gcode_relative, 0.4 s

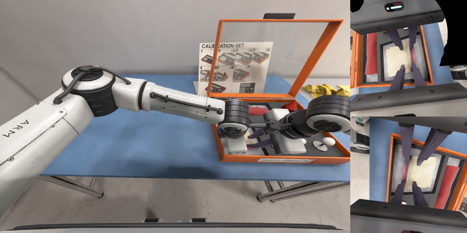R 391 -319 50, 30 0 -95, 95 -2 30, 26. L 395 -237 52, 27 -41 -87, -95 1 -30, 26. Base. Head 0 48. Camera 149 0 471, 67 0 -74, 0 -100 0

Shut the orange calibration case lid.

T1 G91 G1 X-4.4 Y0.3 Z-1.4 A0.0 B4.0 C0.0 S26.4
T2 G91 G1 X-5.0 Y0.1 Z-1.3 A0.0 B3.8 C-0.1 S25.6
